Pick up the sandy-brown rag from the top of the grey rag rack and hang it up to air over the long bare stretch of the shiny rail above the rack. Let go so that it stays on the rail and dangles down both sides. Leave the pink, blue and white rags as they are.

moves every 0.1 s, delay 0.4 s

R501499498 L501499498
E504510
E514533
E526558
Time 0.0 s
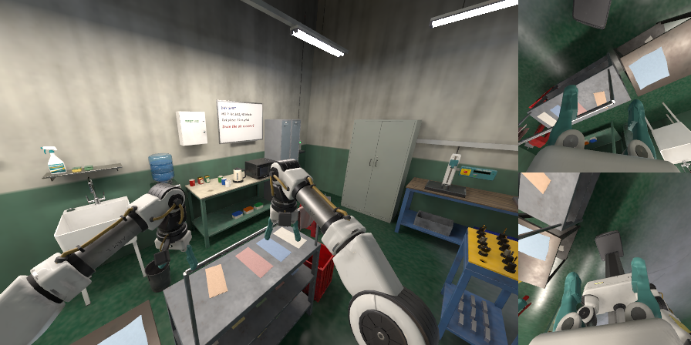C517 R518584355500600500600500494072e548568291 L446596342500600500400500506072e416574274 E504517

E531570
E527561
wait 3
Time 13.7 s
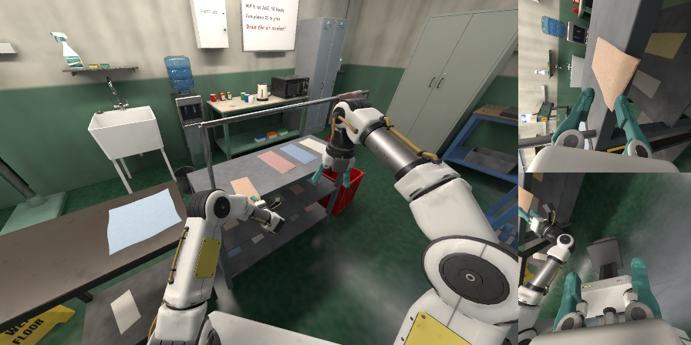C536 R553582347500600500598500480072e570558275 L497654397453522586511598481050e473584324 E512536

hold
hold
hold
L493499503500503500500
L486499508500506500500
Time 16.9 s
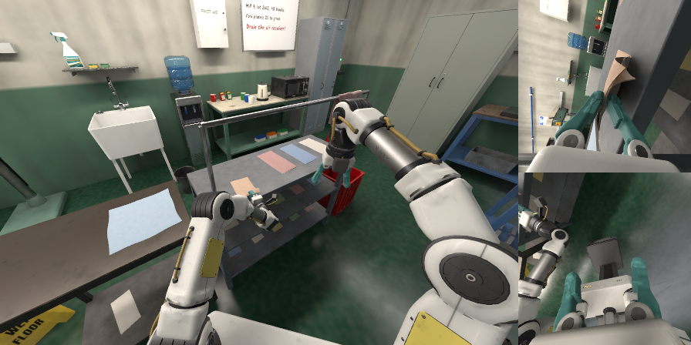C536 R553582347500600500598500480072e571558275 L489643410459511591505599490002e471581323 E512536

L493468513
L496480508
hold
hold
hold
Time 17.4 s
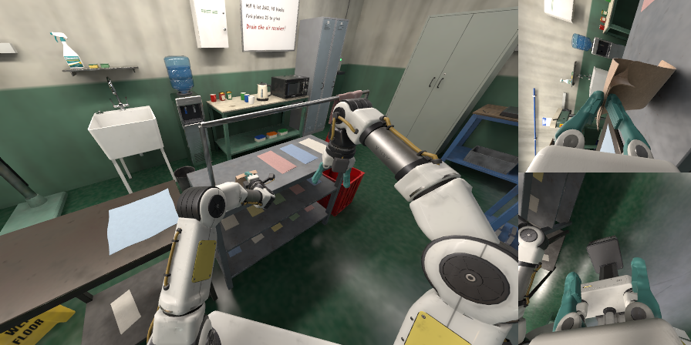C536 R553582347500600500598500480072e571558275 L485622419459511591505599490002e468574318 E512536

hold
hold
hold
L504487488
L508475476
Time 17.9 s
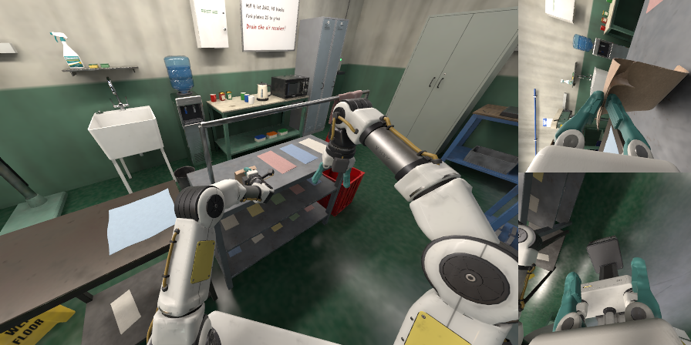C536 R553582347500600500598500480072e571558275 L485620419459511591505599490002e467573317 E512536

L511463467500501501500
L512458464
L512454463501500500500
L512453464501500500500
L511451466
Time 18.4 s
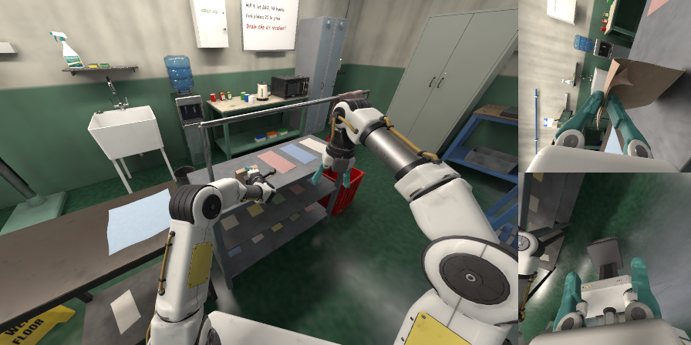C536 R553582347500600500598500480072e571558275 L487612412460510591504599490002e467566310 E512536

L510450468501500500500
L507448471501501500500
L505445473501501501500
L503442478502501501500
L501441483
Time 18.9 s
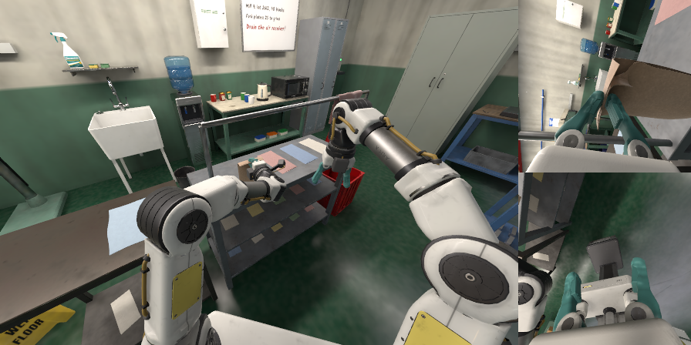C536 R553582347500600500598500480072e571558275 L494586393462509592504600492002e468553290 E512536

L499440487503500501500
L498440490504500502500
L497439494506501502500
L497438496508501503500
L496438499510500503500
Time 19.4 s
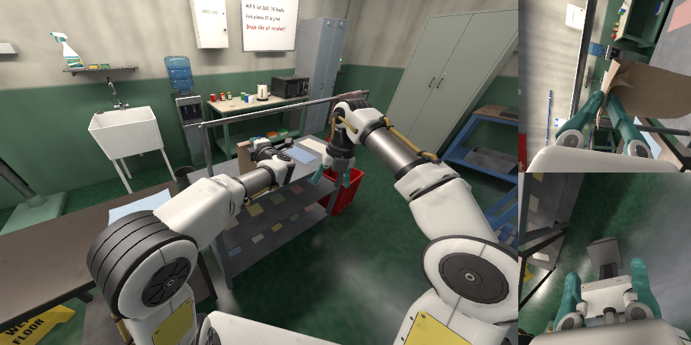C536 R553582347500600500598500480072e571558276 L495557384463505593502600495002e469549273 E512536

L496438501511500504500
L494439505513500505500
L493440508514501505500
L489442515513501505500
L485448522512500505500
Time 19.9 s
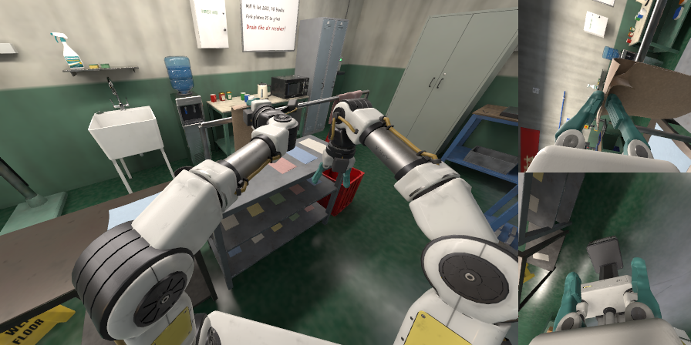C536 R553582348500600500598500480072e571558276 L493526384463490592496600509002e469549272 E512536

L478464533509500504500e497512542
L473481540507500503500e496515543
L471505541
L476525535
L484539522
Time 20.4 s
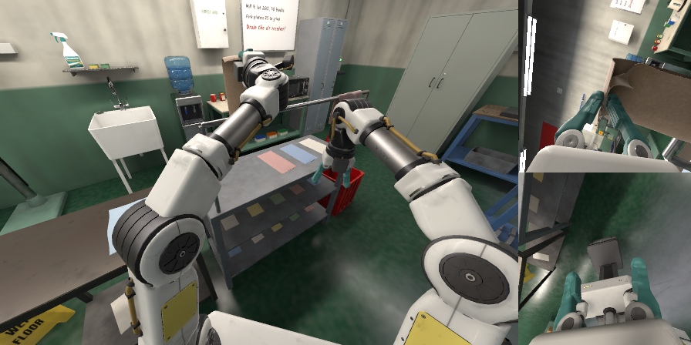C536 R553582348500600500598500480072e571558276 L487502393465473590490596525002e468552288 E512536

L492547510
L499549500499500499500
L503547495498500499500
L507541488496500498500
L511534481494500497500
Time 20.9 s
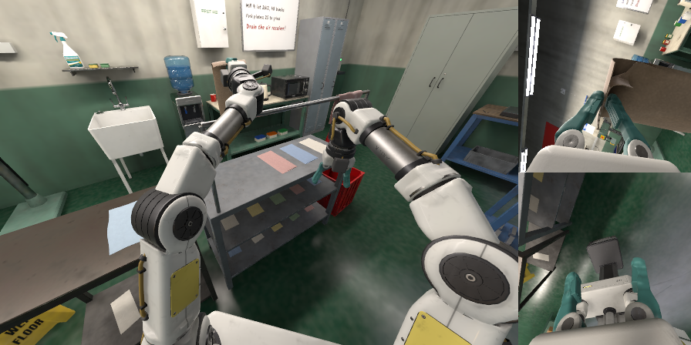C536 R553582347500600500598500480072e571558275 L477515408465469588488595529002e465554293 E512536

L516525474492499497500
L519517470490499496500
L520516469489499496500
L520519470489500496500
L516526476490500496500
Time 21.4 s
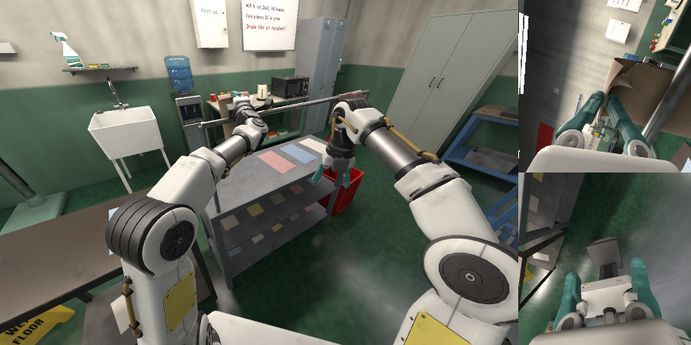C536 R553582347500600500598500480072e571558275 L481535401465476591491597522002e466551283 E512536

L511531484493500497500
L504535495
L498534504501500500500
L493529509503500501500
L493523510503500501500
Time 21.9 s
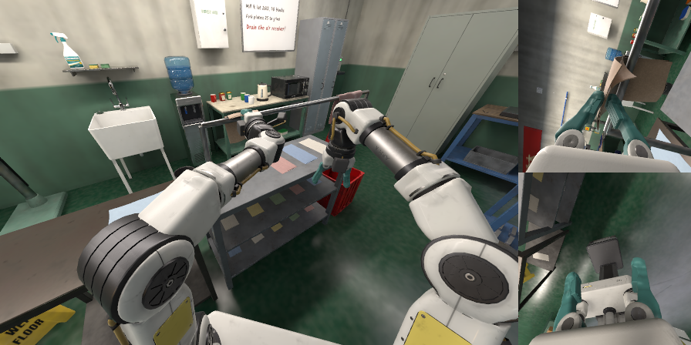C536 R553582348500600500598500480072e571558276 L489547389464493593497600507002e468549273 E512536

L496512505
L499504501
hold
hold
L499499499
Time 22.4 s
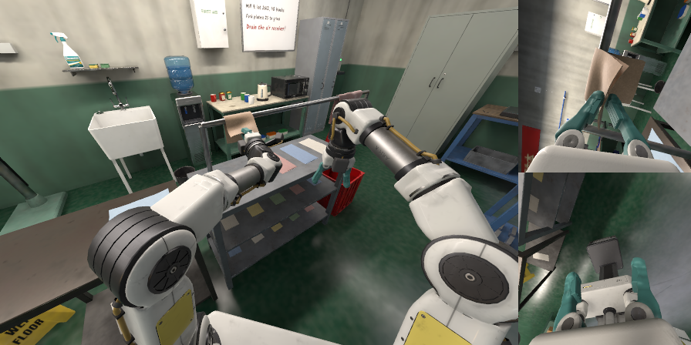C536 R553582347500600500598500480072e571558275 L488561392464490593496599510002e467550277 E512536

hold
hold
hold
hold
hold
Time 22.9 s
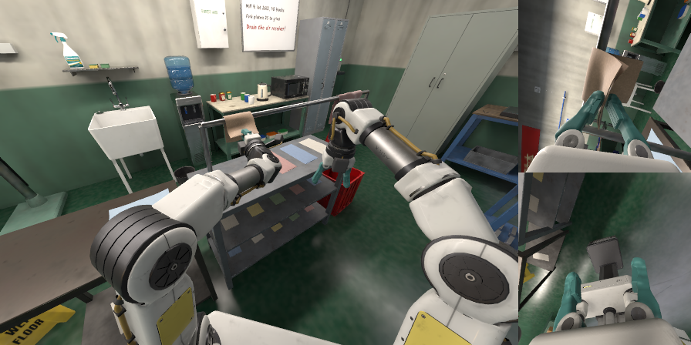C536 R553582347500600500598500480072e571558275 L487561392464490593496599509002e467550278 E512536

hold
hold
hold
hold
hold
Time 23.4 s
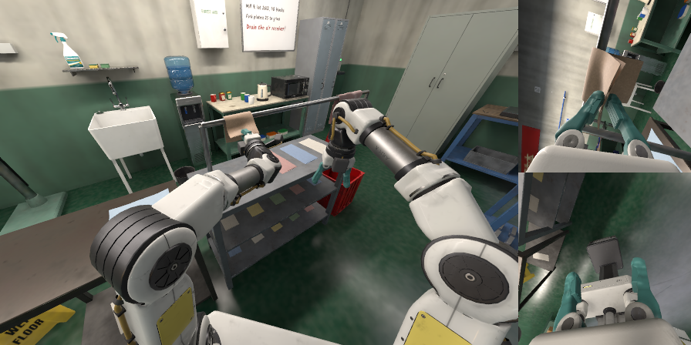C536 R553582347500600500598500480072e571558275 L487561392464490593496600509002e467550278 E512536

hold
hold
hold
hold
L499503499
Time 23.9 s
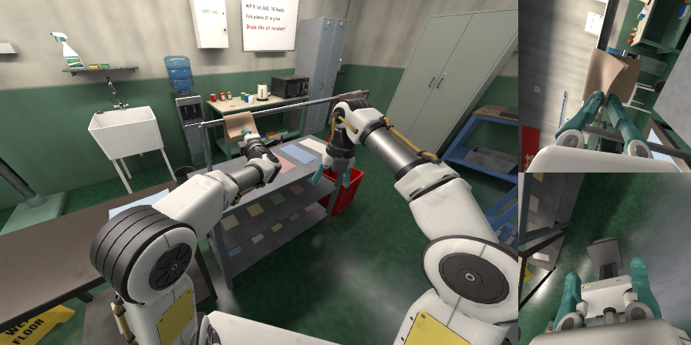C536 R553582347500600500598500480072e571558275 L487561392464490593496600509002e467550278 E512536

L499507499
L500509499
L500508499500500500540
L500505499500500500540
L499501499500500500540
L499499498500500500540
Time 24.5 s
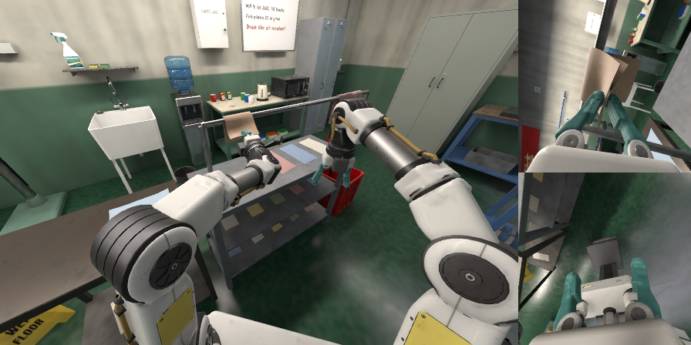C536 R553582347500600500598500480072e571558276 L487563392464490593497599509002e467550278 E512536

L499499498500500500540
L500499499500500500529
hold
hold
L500501498
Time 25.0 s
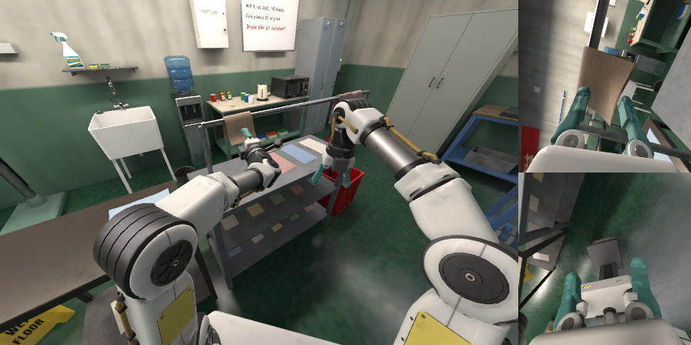C536 R553582347500600500598500480072e571558275 L487565392464490593496600509044e467550279 E512536

L500509495
L502517491
L506523481498500499500
L510524472496500498500
L513520466495500498500
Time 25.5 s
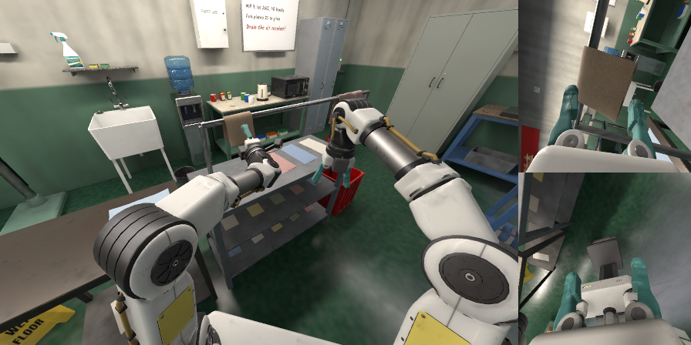C536 R553582347500600500598500480072e571558275 L488566392464490593496600509071e467550279 E512536

L514515465495500498500
L511509470495499498500
L508505477496499499500
L504503487
hold
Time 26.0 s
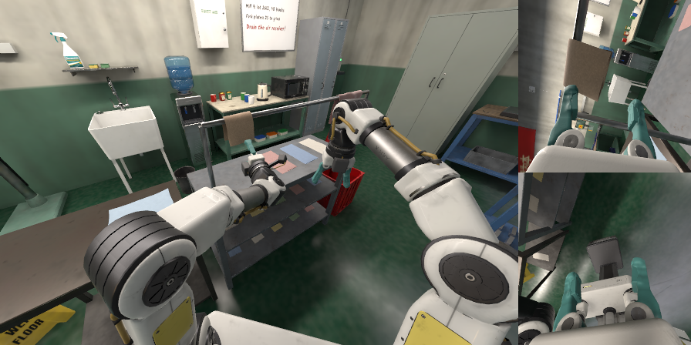C536 R553582347500600500598500480072e571558276 L492577380464496593499600504071e469549271 E512536

L500499499
hold
hold
hold
hold
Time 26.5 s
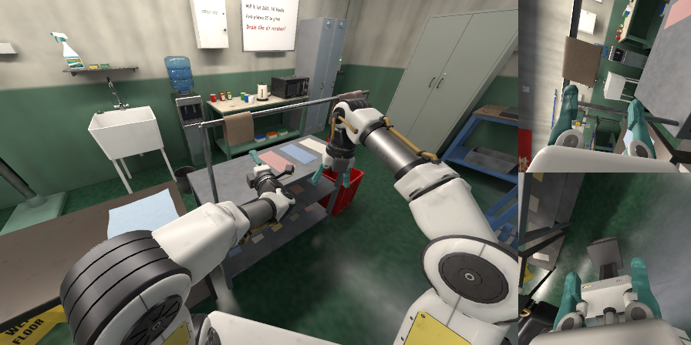C536 R553582348500600500598500480072e571558276 L495579373464500593500600500071e469549267 E512536

hold
hold
hold
hold
hold
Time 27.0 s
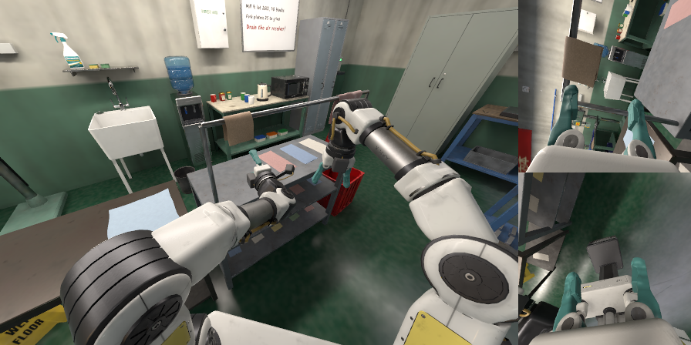C536 R553582348500600500598500480072e571558276 L495579373463500593500600500071e469549267 E512536

hold
hold
hold
hold
hold
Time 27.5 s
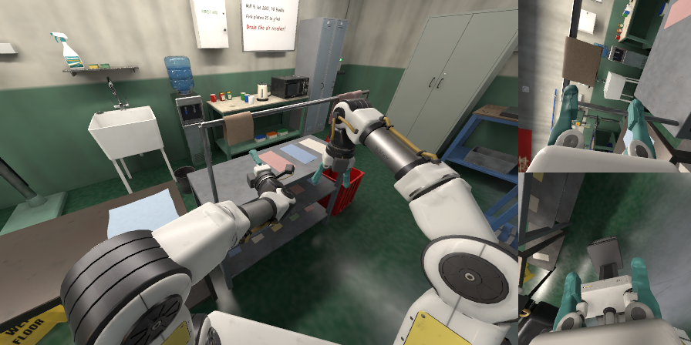C536 R553582348500600500598500480072e571558276 L495579373463500593500600500071e469549267 E512536

hold
hold
hold
hold
hold
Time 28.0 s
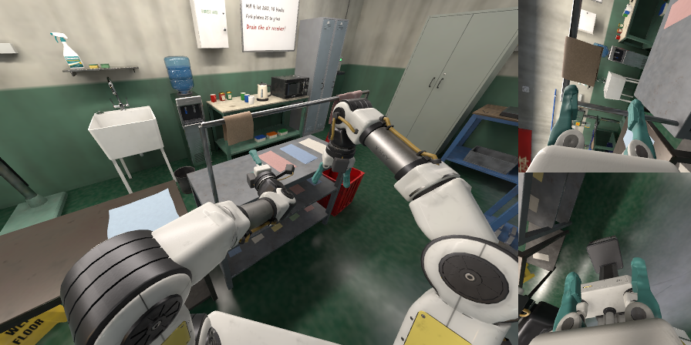C536 R553582348500600500598500480072e571558276 L495579373463500593500600500071e469549267 E512536

hold
hold
hold
hold
hold
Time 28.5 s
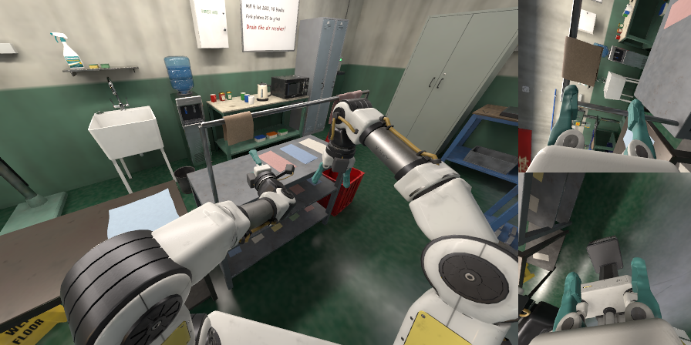C536 R553582348500600500598500480072e571558276 L495579373463500593500600500071e469549267 E512536

done
